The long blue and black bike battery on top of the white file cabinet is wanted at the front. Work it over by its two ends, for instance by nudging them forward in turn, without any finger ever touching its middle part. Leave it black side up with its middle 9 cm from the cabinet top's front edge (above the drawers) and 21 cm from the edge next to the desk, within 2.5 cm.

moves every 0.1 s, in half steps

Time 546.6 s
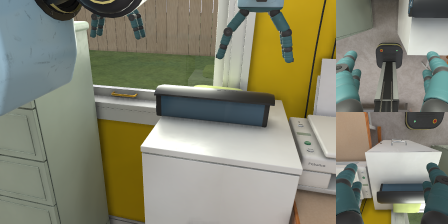C523 R545524390500600500404500527112t519434631i519566631m481566631r481434631e534442319 L467521446500600500596500473111t519566631i519434631m481434631r481566631e392464429

R497498499 L497498499
Re515520495
Re536550483
Re553578475 L497500497
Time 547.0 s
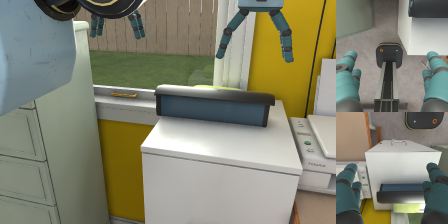C523 R545524390500600500404500527112t519434631i519566631m481566631r481434631e537446317 L467521446500600500596500473111t519566631i519434631m481434631r481566631e392464429

Re556592478
Re552598486
Re546598492
Re540596499
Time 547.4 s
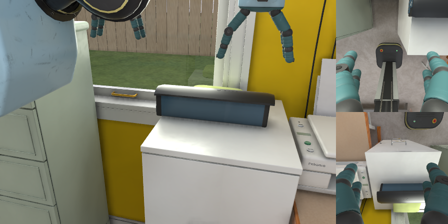C523 R545524390499600500404499527112t519434631i519566631m481566631r481434631e546462314 L467521446500600500596500473111t519566631i519434631m481434631r481566631e392464429

Re533590503
Re525576510
Re519564510
Re514554510
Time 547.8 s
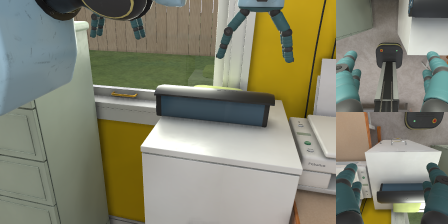C523 R545524390499600500404499527112t519434631i519566631m481566631r481434631e550476314 L467521446500600500596500473111t519566631i519434631m481434631r481566631e392464429

R494502496499498498500e509540507
R493508492499492498500 L493496498
R490516489500486500500 L490496497
R486526486500478500500 L486494496
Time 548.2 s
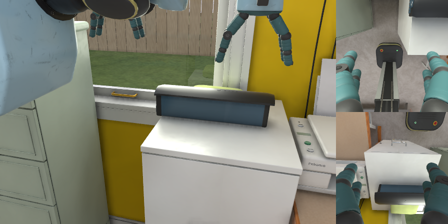C523 R544525390500600500403500523112t519434631i519566631m481566631r481434631e551480314 L466520446500600500596500473111t519566631i519434631m481434631r481566631e391464429

R484532484502472499500 L484494497
R483536487502470499500 L482494498
R480536492502470499500 L482496498
R480534497502470499500 L484496497
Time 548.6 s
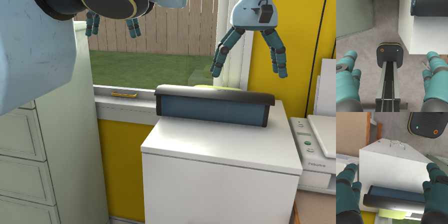C523 R541532388500600501400500503112t519434631i519566631m481566631r481434631e550478311 L464520445500600500596500473111t519566631i519434631m481434631r481566631e389463429

R477534502502468499500 L484496497
R477532508502468499500 L484496497
R475532513500468500500 L482496498
R474530518502468499500 L482496498
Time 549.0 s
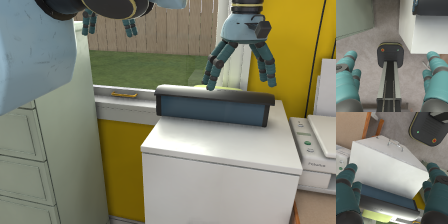C523 R538539389500600502401500483112t519434631i519566631m481566631r481434631e550479313 L461519445500600500596500473111t519566631i519434631m481434631r481566631e386462430

R472530523503468501500 L482496498
R471528527503470501500 L484496497
R471526531502470499500 L484498497
R471526538502470499500 L484498497
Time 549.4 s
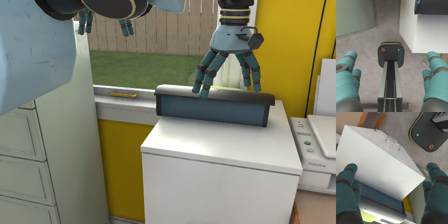C523 R533544395499600502406500465112t519434631i519566631m481566631r481434631e553484318 L459519445500600500596500473111t519566631i519434631m481434631r481566631e384462430

R470524542502468499500 L482498498
R468524547502468499500 L482498498
R465522552502468499500 L482498498
R466522559504470499500 L482500498
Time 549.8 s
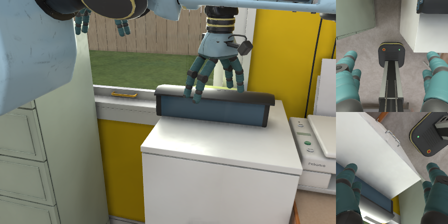C523 R528549404499600503415500447112t519434631i519566631m481566631r481434631e555493329 L456519445500600500596500473111t519566631i519434631m481434631r481566631e381462430

R465522563504470499500 L482500498
R464520568504468499500e493546577 L484500497
R462518573502468499500e489542582 L483500495
R461518577502468499500 L483500495
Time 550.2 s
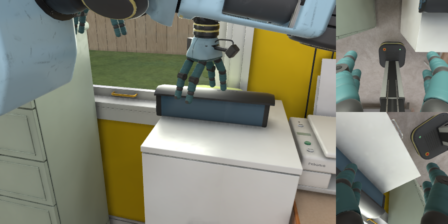C523 R522552416498600503427501431112t519434631i519566631m481566631r481434631e554502342 L454519445500600500596500473111t519566631i519434631m481434631r481566631e378462430

R459516582504470499500 L482500498
R458516587504470499500 L482502498
R457514594504468499500 L482502498
R456514598504468499500 L484502497
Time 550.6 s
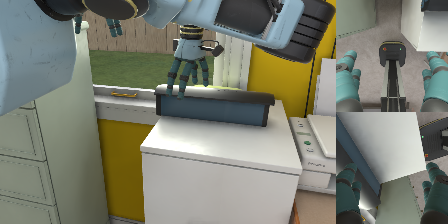C523 R515556432497600504442501418112t519434631i519566631m481566631r481434631e548508359 L451519444500600500596500473111t519566631i519434631m481434631r481566631e376462430

R456512603504468499500 L484502497
R455512607504470499500 L483504495
R455510613504470499500 L482502496
R453508618504470499500 L482502498
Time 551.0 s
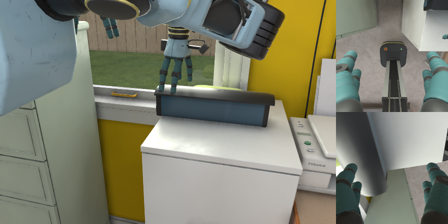C523 R507558452496600503459501409112t519434631i519566631m481566631r481434631e537510376 L449520444500600500596500473111t519566631i519434631m481434631r481566631e373462431

R456506615506470498500 L484502497
R462504598506476498500 L487504498
R472502571506482498500 L490504497
R485500537
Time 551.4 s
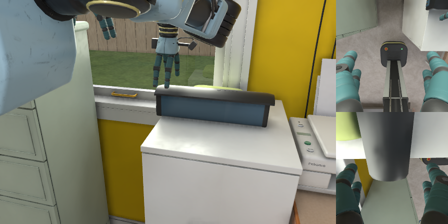C523 R500559469496600503473502404112t519434631i519566631m481566631r481434631e522507391 L447521444500600500596500473111t519566631i519434631m481434631r481566631e371462431

hold
hold
hold
hold
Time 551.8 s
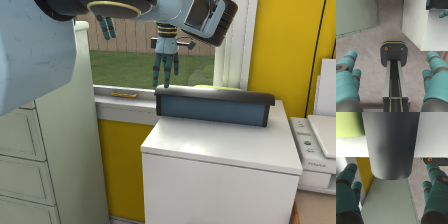C523 R500559470496600505473504404112t519434631i519566631m481566631r481434631e521507392 L447521444500600500596500473111t519566631i519434631m481434631r481566631e371462431

hold
hold
R497496497 L497498497
L496498495
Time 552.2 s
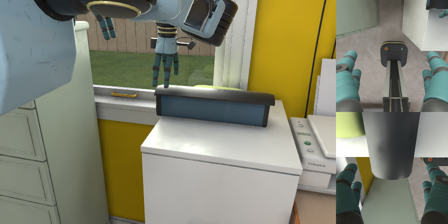C523 R500559470497600505473504404112t519434631i519566631m481566631r481434631e521507392 L447521444500600500596500473111t519566631i519434631m481434631r481566631e371462431

hold
hold
hold
R500520500
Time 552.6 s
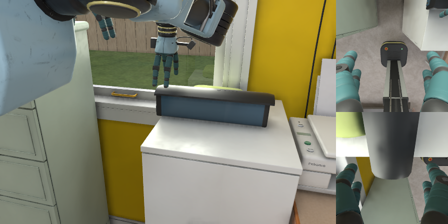C523 R500559470497600505473504404112t519434631i519566631m481566631r481434631e521507392 L446521444500600500596500473111t519566631i519434631m481434631r481566631e371462431

R500544500
R498572501
R496582501
R496562499
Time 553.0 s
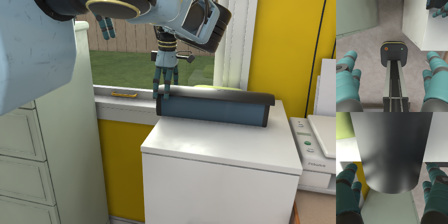C523 R500572470496600504473503404112t519434631i519566631m481566631r481434631e518511393 L446521444500600500596500473111t519566631i519434631m481434631r481566631e371462431

R497532499
hold
hold
hold
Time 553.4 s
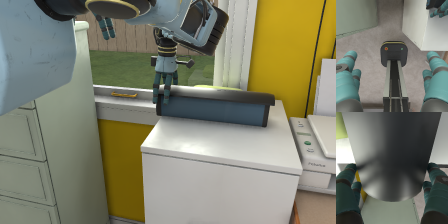C523 R500574470497600505473504404112t519434631i519566631m481566631r481434631e517512393 L446521444500600500596500473111t519566631i519434631m481434631r481566631e371462431

R498498494t500506500i500494500m500494500r500506500
R496498489500498500500t500512500i500488500m500488500r500512500
R493498475500492500500t500512500
R490498459501486502500t500511500i500489500m500489500r500511500
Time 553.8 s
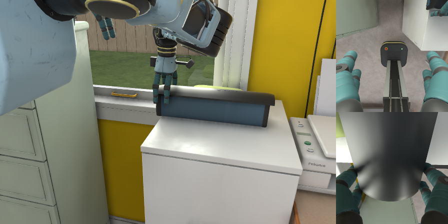C523 R499574469497600505475504403097t519443631i519556632m481556632r481442631e519513391 L446521444500600500596500473111t519566631i519434631m481434631r481566631e371462431

R487498439500480500500t500501500i500497500m500497500r500501500
R484496425500476500500t500507502i500491502m500491502r500512503
R487496415498474501500t500515502i500479502m500479502r500524503
R490498412498472501500t500523502i500470500m500470500r500535501
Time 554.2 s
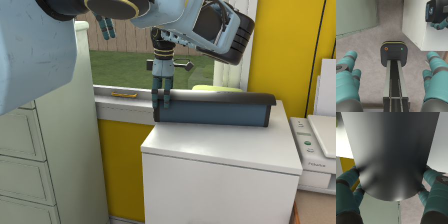C523 R497574457496600505490504401085t518447632i519548633m481547633r481446632e528515384 L446521444500600500596500473111t519566631i519434631m481434631r481566631e371462431

R496500410498472501500 L499498496
R500500411498472501500
R505500413498474501500
R507500417498474501500m500476499
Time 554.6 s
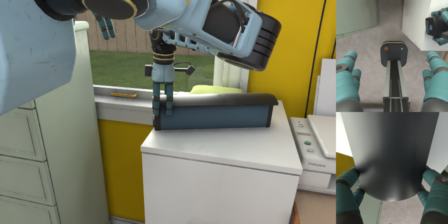C523 R497574442495600504508504400083t518447632i519547633m481546633r481447632e537516374 L446521444500600500596500473111t519566631i519434631m481434631r481566631e371462431

R509500429498478501500
R508500444498484501500
R507500466
hold
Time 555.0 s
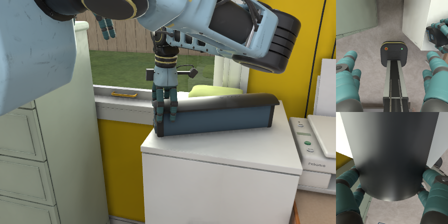C523 R498574434494600503518504402083t518447632i519547633m481546633r481447632e542515367 L446521444500600500596500473111t519566631i519434631m481434631r481566631e371462431

hold
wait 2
R501496496t500515501i500481500m500482500r500523501
R501492496t500505501i500494501m500494501r500508501
R502484495500502500500t500499500i500501500m500501500r500499500
